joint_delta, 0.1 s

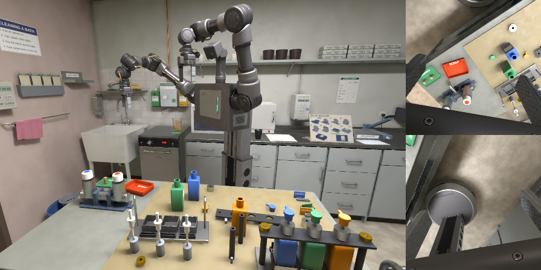R joints 139 34 -135 91 -78 39 135, 533 -368 413, 0 0 -100, 0 -100 0, 110. L joints 162 9 -103 106 -61 67 -163, 314 37 574, 0 0 -100, 0 100 0, 110. Torso joints 835. Base. Camera 876 983 553, -56 -79 -25, -82 57 0

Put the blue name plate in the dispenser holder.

R498498500498501500500500 L500500498499500500498500 B500500546
